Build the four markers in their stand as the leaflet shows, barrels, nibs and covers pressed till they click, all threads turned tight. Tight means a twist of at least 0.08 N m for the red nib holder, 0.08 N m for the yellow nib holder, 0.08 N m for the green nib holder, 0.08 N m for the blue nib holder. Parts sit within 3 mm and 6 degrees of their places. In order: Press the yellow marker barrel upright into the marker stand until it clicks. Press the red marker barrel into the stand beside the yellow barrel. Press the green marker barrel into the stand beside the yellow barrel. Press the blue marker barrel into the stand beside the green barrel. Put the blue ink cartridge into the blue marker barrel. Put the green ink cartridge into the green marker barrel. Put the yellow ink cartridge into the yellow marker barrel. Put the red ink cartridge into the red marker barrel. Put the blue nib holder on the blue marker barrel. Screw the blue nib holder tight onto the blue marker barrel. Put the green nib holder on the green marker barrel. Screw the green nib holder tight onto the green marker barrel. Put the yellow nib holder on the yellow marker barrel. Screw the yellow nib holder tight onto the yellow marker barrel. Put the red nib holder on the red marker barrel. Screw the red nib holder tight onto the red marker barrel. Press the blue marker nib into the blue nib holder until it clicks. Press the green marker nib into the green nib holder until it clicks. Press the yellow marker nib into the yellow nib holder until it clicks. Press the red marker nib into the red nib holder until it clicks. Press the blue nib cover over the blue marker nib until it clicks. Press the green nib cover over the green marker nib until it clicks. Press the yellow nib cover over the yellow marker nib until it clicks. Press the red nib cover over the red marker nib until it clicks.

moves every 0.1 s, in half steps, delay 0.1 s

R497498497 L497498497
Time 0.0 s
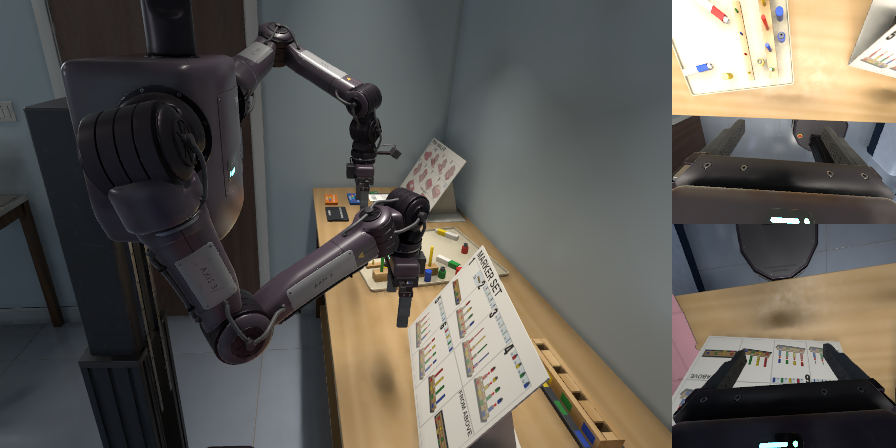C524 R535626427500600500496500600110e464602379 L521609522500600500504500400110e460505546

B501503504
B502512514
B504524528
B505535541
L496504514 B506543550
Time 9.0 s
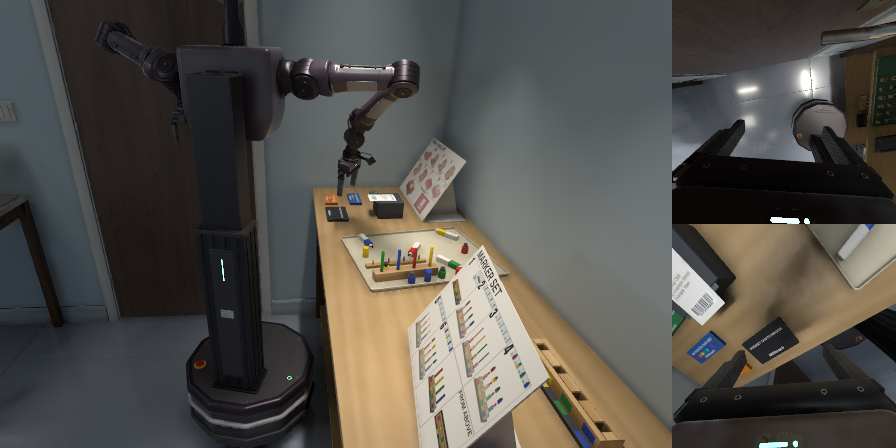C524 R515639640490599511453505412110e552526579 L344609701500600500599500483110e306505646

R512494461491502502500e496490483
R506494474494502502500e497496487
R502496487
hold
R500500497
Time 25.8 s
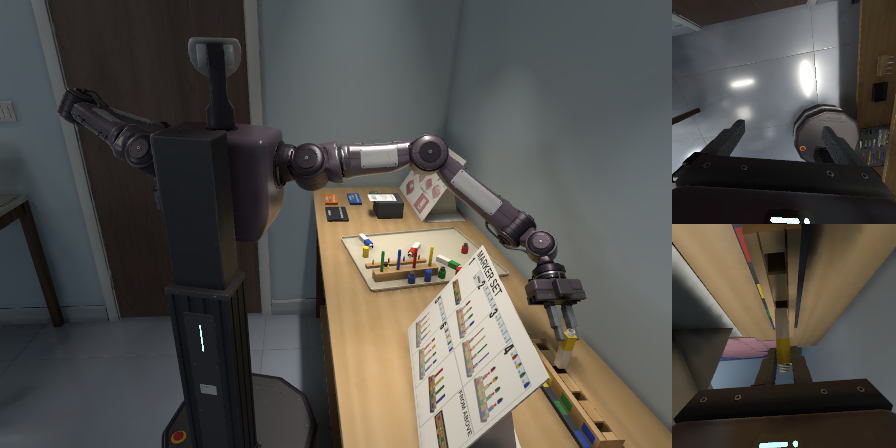C524 R629645427505562421600500506020e560567508 L351655618500600500599500483110e313552563

hold
hold
hold
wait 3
R499502498
R499506498
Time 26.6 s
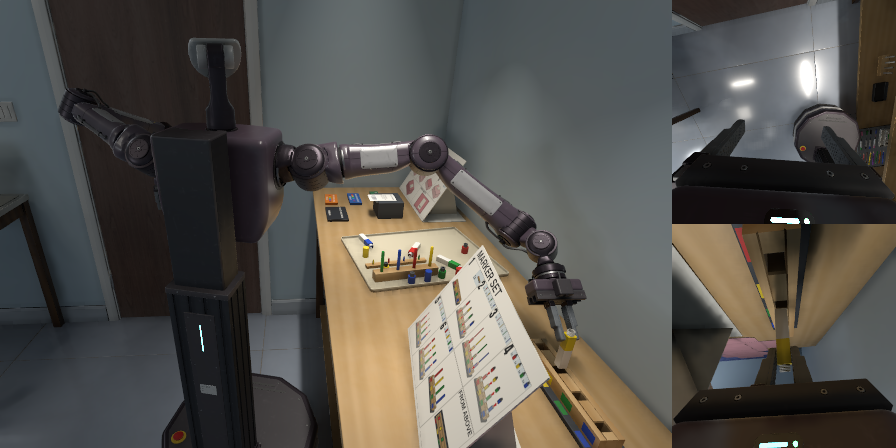C524 R629645427505562421600500506020e560567508 L351655618500600500599500483110e313552563

R499510498
R499512498
R499516498
R497520500
R497512500
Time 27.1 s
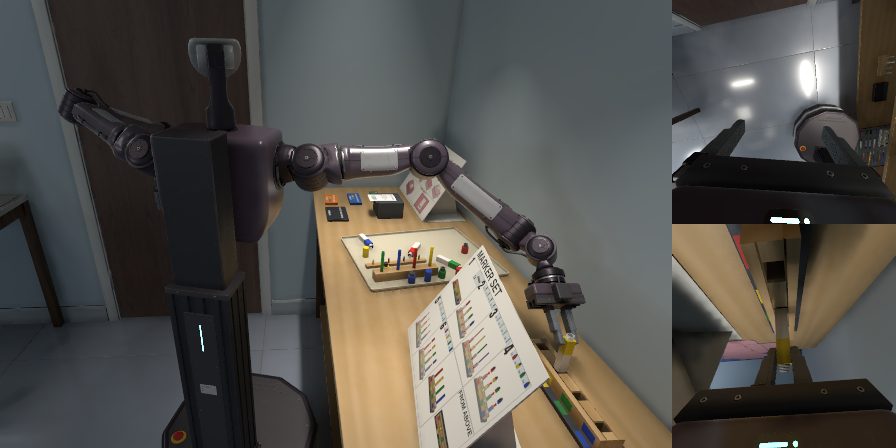C524 R629649427505562421600500506020e560571506 L351655618500600500599500483110e313552563

hold
R499498498
hold
hold
R497510500
R497522500
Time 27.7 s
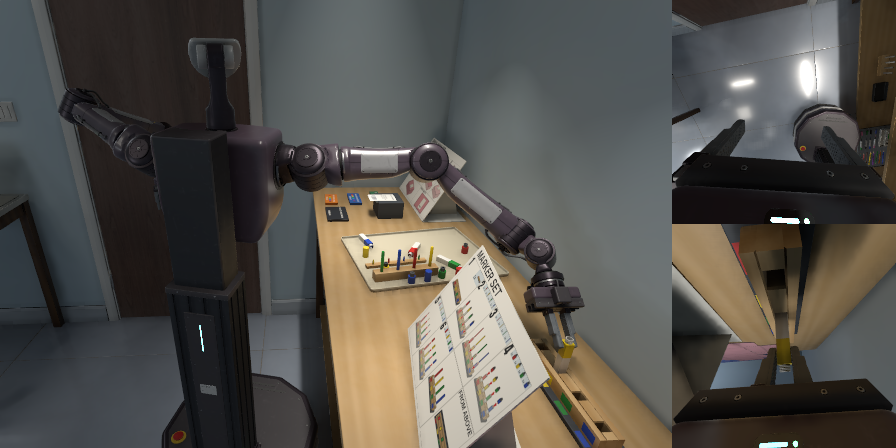C524 R629650427505562421600500506020e560571506 L351655618500600500599500483110e313552563

R499530498
R499538498e498534473
R498540501503498500500e495532470
R497544497e495526473
R499536496507500502500e497516484
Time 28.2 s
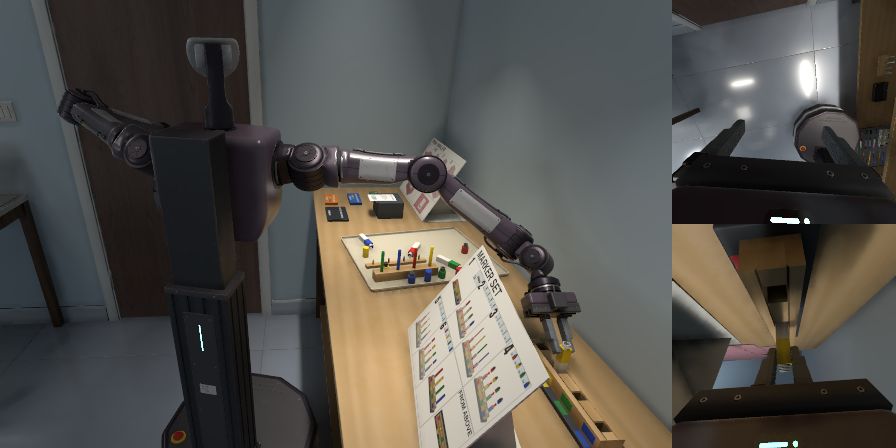C524 R629655427506559420600499507020e560579500 L350656618500600500599500483110e313552563

hold
hold
hold
R499514498
R499502498505500503514e501482504 Le501498502
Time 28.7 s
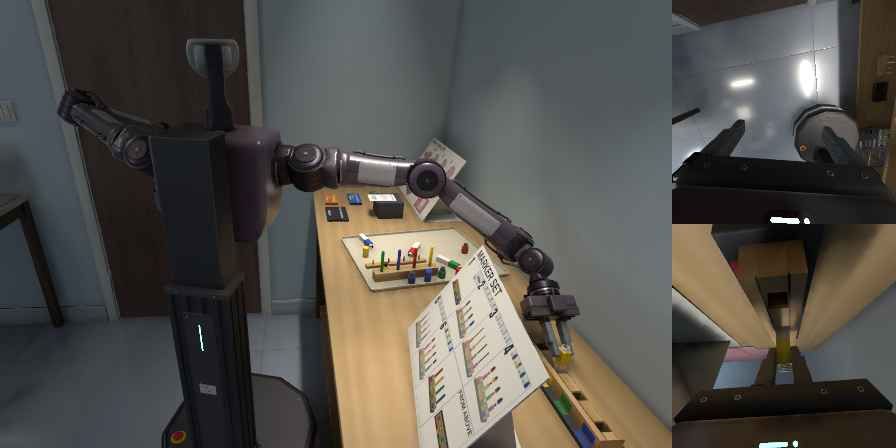C524 R629656427506560420600499506020e560580500 L350656618500600500599500483110e313552563

R499498498e501482504
Re500492500
hold
R497496497502500499500
hold
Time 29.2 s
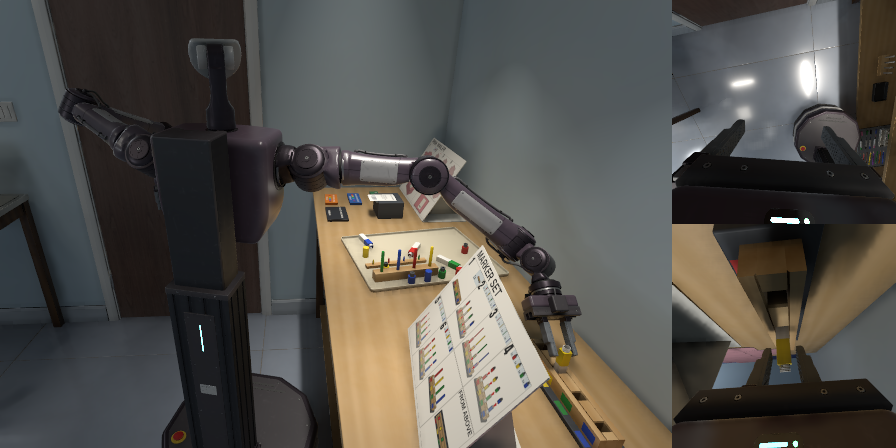C524 R629656427505561421600500506034e560577501 L351655618500600500599500483110e313552563

R497498500
R498494507
R497486515
R495474528
R493466538502502499500
